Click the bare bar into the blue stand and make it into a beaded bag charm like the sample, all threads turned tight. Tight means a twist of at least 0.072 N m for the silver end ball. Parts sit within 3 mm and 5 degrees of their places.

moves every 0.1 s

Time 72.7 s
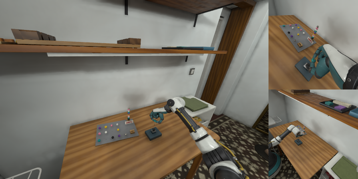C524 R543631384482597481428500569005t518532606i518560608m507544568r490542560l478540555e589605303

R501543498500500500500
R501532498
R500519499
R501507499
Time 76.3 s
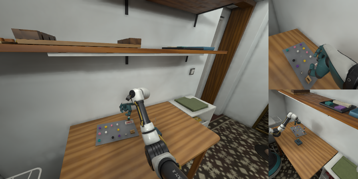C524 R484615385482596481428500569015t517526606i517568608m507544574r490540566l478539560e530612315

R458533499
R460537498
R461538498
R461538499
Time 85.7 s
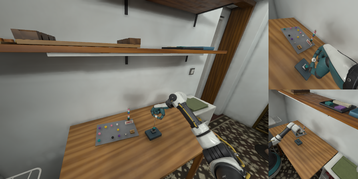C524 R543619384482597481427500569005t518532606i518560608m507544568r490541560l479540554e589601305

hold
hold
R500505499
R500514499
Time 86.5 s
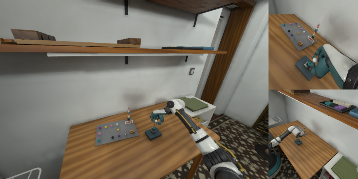C524 R543633384482597481427500569002t518534606i519557607m507544568r490541560l479540554e589606302

R500514499t500502499m500500499
R500502499t500502499i500497499r499501499l500501499
Rt500502499i500497499m500500498r499501498
Rt500502500
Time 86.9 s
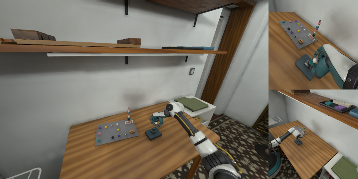C524 R543637384482597481427500569000t518536605i519555607m507544567r490542559l479541554e588607301

Rt500499500i500501500m500500501r500499500l501500500
Rt500493503i499507501m500499503r500500503l501498503
Rt499491501i498512501m499500507r500500504l500500503
Rt500491501i499511501r500500504l500500503
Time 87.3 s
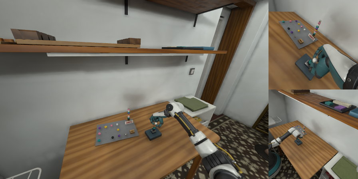C524 R543637384482597481427500569006t517531606i518562607m507543569r490541561l479540556e588607301

Rm500500505r500500503l500500503
Ri500502500m500500502l500500502
Rt500499500r500500502l500500501
R500497499l500499501
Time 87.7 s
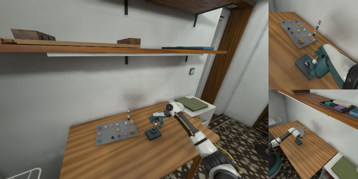C524 R543637384482597481427500569015t518526606i517568608m506543574r490541565l478540558e588607301

R502491499r500499501
R505483500r500499501
R508468500
R509453500
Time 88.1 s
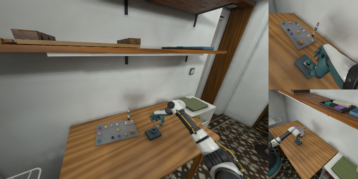C524 R545631384482597481428500569015t517526606i517568608m506543574r490540566l478539559e590604302

R502445500
R492446499
R472461498
R455479498
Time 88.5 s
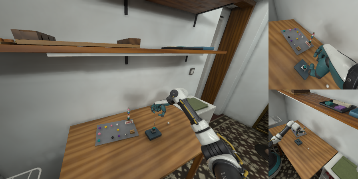C524 R542611385482597482428500569015t517526606i517568608m506543574r490540566l478539559e586599308

R444492498
R442496498
R443498498
R444498497
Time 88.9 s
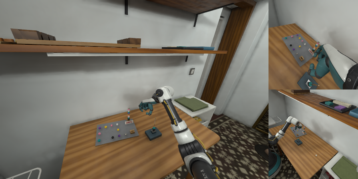C524 R519610384482597481428500569015t517526606i517568608m506543574r490540566l478539559e565608314

R443498497
R443498497
R443499498
R442499498
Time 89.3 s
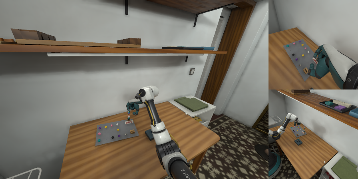C524 R496610383482596481428500569015t517526606i517568608m506543574r490540566l478539559e540611316

R444503497
R445509497
R450521497
R454530498
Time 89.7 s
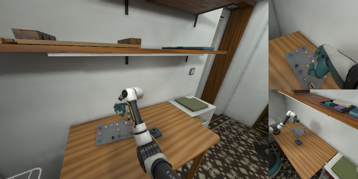C524 R474614383482597481427500569015t517526606i517568608m506543574r490540566l478539559e520611313

R458536498
R459538498501499500500
R459539497
R460538498
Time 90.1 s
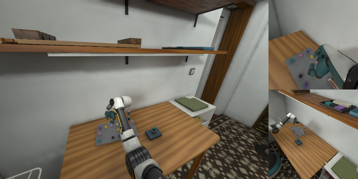C524 R457630382483597481427500568015t517526606i517568608m506543574r490540566l478539559e508613306

R461539498
R464539498
R473534498
R485525499
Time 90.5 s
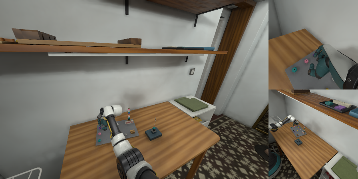C524 R442647381483597481426501568015t517526606i517568608m506543574r490540566l478539559e501611303

R495514499
R499507499
R500502499
hold
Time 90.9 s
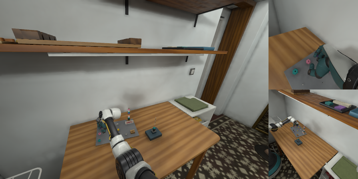C524 R441651382482597481427500568015t517526606i517568608m506543574r490540566l478539559e501611303

R500498499
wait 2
R496510495
R492521491
R493522491
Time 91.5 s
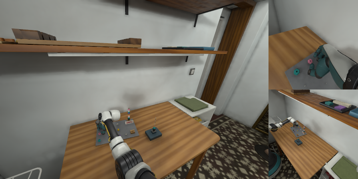C524 R439656380482597481427500568015t517526606i517568608m506543574r490540566l478539559e500612302

R496513495
R499505498
hold
hold
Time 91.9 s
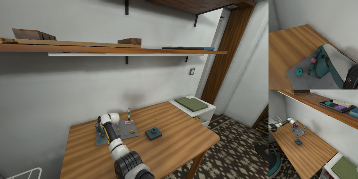C524 R439660379482597481427500568015t517526606i517568608m506543574r490540566l478539559e500612301

Rt500505500i500495500
hold
Ri500495500
Ri501495500
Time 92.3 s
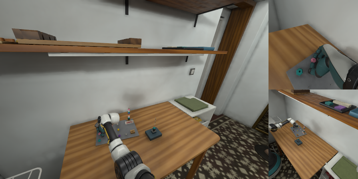C524 R439660379482597481427500568008t518530606i518563608m506543574r490540566l478539559e500612301

Rt500501500i501495500
Rt500502500i501495500
Rt500500499i500499499
Rt500502499i500498498m500500497r500500497l501500498
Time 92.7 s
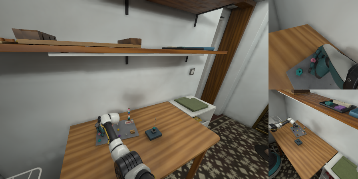C524 R439660380482597481427500568007t517530606i518560609m506543574r490540566l478539559e500612301

hold
R500495499t501504499i501495498m500500497r500500497l501501497
R500489499m500500497r500500497
R502480499t500503499m500500497l500500498
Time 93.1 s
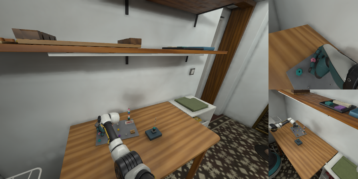C524 R439659379482597481427500568005t518531606i518560608m506543571r490540563l479540557e500612301

R505472498m500500497r500500497l500500498
R516464499m500500497r500500497l500500498
R528459501500499500500
R536458502499497500500m500501498r500501498l500501498
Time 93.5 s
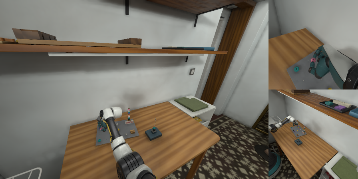C524 R445645380482597482427499568005t518532606i518560608m506544566r490540559l479540554e503614302

R539459502499496500500
R539459501500496500500
R539459501500496499500m500500499r500501499
R539460501499496499500
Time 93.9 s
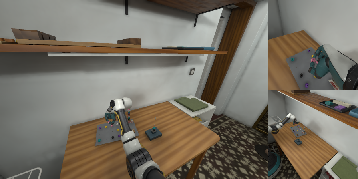C524 R461629381483597481423499564006t518532606i518560608m506545565r490541558l478541552e512614307

R540460502499496500500
R543466502499496500500
R548473502500495500500
R552484502500495500500
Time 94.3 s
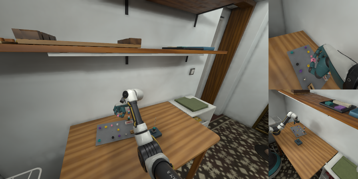C524 R479615382485597480420500560005t518532606i518560608m506544565r490542557l478541552e525611314

R554492502499496500500
R554497503499496500500
R555497503500496500500
R554498502500496500500
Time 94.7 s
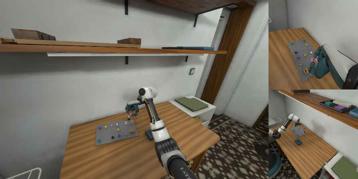C524 R501614384486597479416500555005t518532606i518560608m506544565r490542557l478541552e544609317

R554498502500496500500
R553498502500496500500
R554499502500496500500
R554499502499497500500
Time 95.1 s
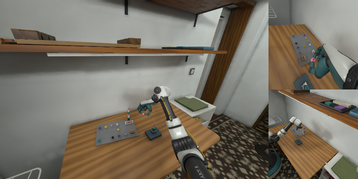C524 R523614386487597478413500550005t518532606i518560608m506544565r490542557l478541552e563604317

R553498502499497500500
R544497502
R533497501
R520498500
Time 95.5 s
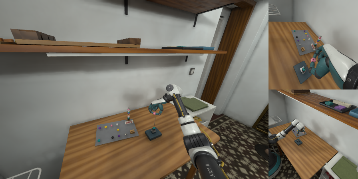C524 R542614387487596477412500547005t518532606i518560608m506544565r490542557l478541552e573598316

R511499499
R505498498
R502498498
hold
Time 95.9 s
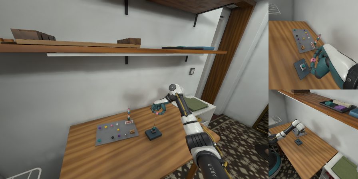C524 R545614388488596477412500547005t518532606i518560608m506544565r490542557l478541552e575597316

R500499498501499500500
hold
hold
R499497499
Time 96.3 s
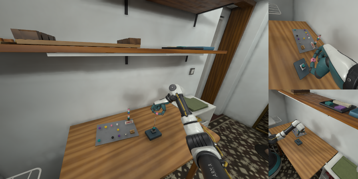C524 R546614388488597477411500547005t518532606i518560608m506544565r490542557l478541552e575597316

hold
hold
R494503491
R489506486
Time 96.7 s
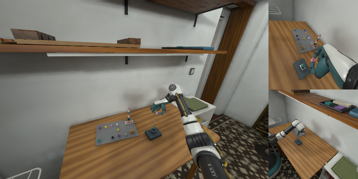C524 R545614387488597477411500546005t518532606i518560608m506544565r490542557l478541552e576598315

R491506488
R496503494
hold
R499500499
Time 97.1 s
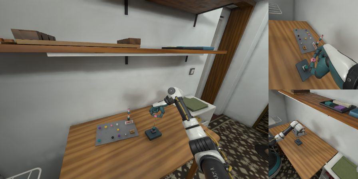C524 R542617384488597477412500547005t518532606i518560608m506544565r490542557l478541552e578600313

hold
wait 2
R500498498
R500500498
R500502498
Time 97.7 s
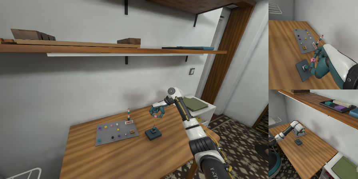C524 R543617384488597477411500547005t518532606i518560608m506544565r490542557l478541552e578600313

R500502498
R500502498
R500502498
R500502498
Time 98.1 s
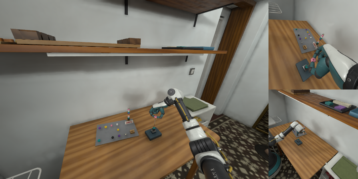C524 R543619384488597477411500546005t518532606i518560608m506544565r490542557l478541552e578601312

hold
hold
hold
R499504498
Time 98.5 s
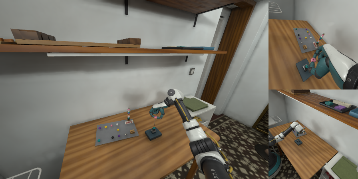C524 R543620384488597477411500547005t518532606i518560608m506544565r490542557l478541552e579601312

R499512498
R499521499t501503498i500496499r500501500
R499525499
R499528498
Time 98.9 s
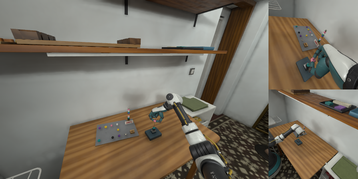C524 R542629384488597477411500547005t519532606i518561609m506544565r490542558l478541552e578604310

R499526498
R500522499
R500515499
R499507498
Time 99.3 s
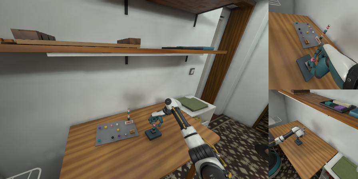C524 R543638384488597477411500547005t519532606i518561609m506544565r490543558l478541552e578607308

R499501498
hold
hold
R499492499
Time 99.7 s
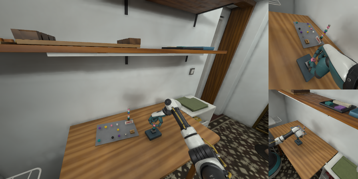C524 R543638384488597477411500547005t519532606i518561609m506544565r490543558l478541552e578608308

R499485499
R499475499
R499468498t499502499i501495497
R500464498
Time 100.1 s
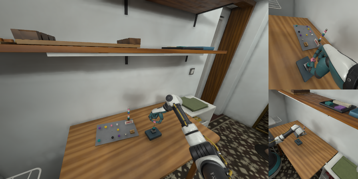C524 R542628384488597477411500547005t519532606i518561609m506544565r490543558l478541552e578605310

R500463498
R499463499
R499464499
R501468500
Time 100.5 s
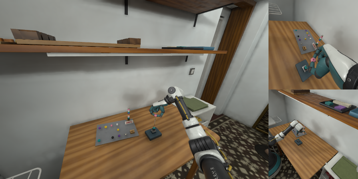C524 R542614384488597478411500547005t518532606i518561608m506544565r490543558l478541552e578600313

R504475502500501500500
R513487510499507500500
R522499518499514500500
R527507522500518500500
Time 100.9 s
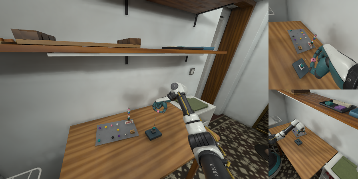C524 R549611390485596478418500558005t518532606i518561608m506544565r490543558l478541552e577596315

R528510522501518499500
R527512521501519499500
R525515520500519499500
R520523516500519500500
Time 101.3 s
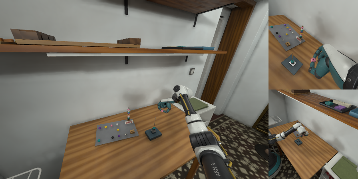C524 R559617400480596483436501577005t518532606i518561608m506544565r490543558l478541552e578595315

R514529511501519500500
R510534506501520499500
R506535503501519499500
R504536501501519500500
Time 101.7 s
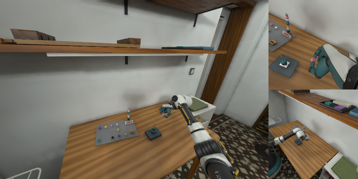C524 R563632403476597489460501592005t518532606i518561608m506544565r490543558l478541552e582601309

R503536501501519500500
R503537501500520500500
R502537501500519500500
R502536501500517500500
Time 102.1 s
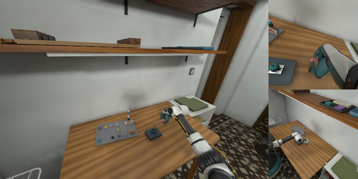C524 R564648405474596496486501599005t518532606i518561608m506544565r490543558l478541552e584609303

R501536500500514499500
R500532499501508499500
R499524498
R500516498
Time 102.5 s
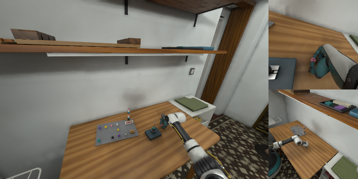C524 R565660405474597499496500600005t518532606i518561608m506544565r490543558l478541552e580616300

R500509498500500500500
R500503499
hold
hold
Ri501496498
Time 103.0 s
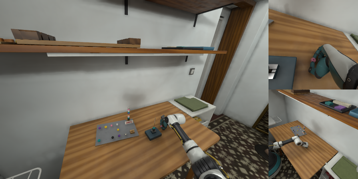C524 R565662405474597499496500600005t518532606i518560608m506544565r490543558l478541552e579617300

Rt500501500i500499500
Rt500499500i500501500
Rt500496500i500503500
Rt500495500i500505500
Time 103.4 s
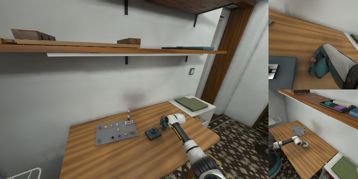C524 R565662405474597499496500600009t518530606i518563608m506544565r490543558l478541552e579616300

Rt499493501i499507499m500499504r500498503l500499502
Rt499494502i499507500m500500506r500498504l501498503
Rt499495500m500499507r500499503l501499505
R500498498t499496500i500501500m500500505r500500502
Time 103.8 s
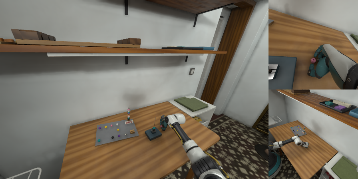C524 R565662405474597499496500600018t518524607i517570608m506543571r490541561l479539556e579616301

R500493498i500499500m500500504r500500502l500500503
R500486498500501500500t499501500i500498500r500499505l500500503
R500479499501506501500t500503499i500497499m500500501r500499503l500500501
R501476498501511503500t501508498i501494498m500500497r500500499l500500499
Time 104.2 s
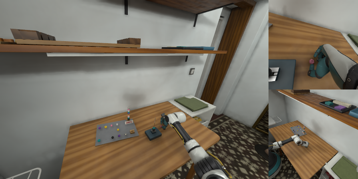C524 R565658405474596500499500600017t517524606i517568607m506544574r490540565l479539559e581616300

R503475498501514504500t500501500i500499500m500500501r500500501l500500501
R508475499500515504500t500503499i500497499m500500499r500501499l500500499
R511477500500516504500t500498501i500503501m500500502r500500502l500500501
R512480500501515504500i500502501
